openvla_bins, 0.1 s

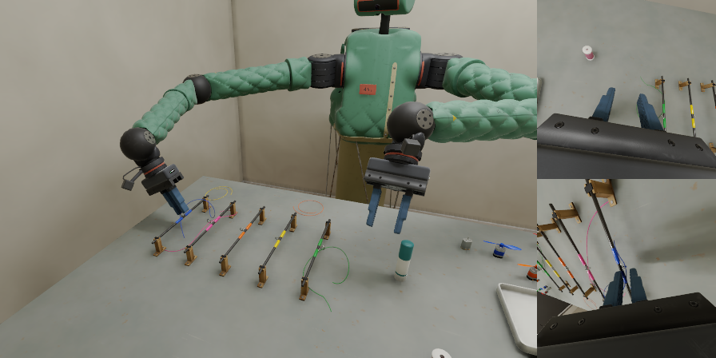R -245 84 859, 48 84 25, -77 27 57, 13. L 223 86 591, -30 95 -12, -86 -21 47, 40. Camera 1304, -2 -90 -44

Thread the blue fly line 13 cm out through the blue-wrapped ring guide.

126 125 125 128 128 128 31 128 128 128 128 128 128 93
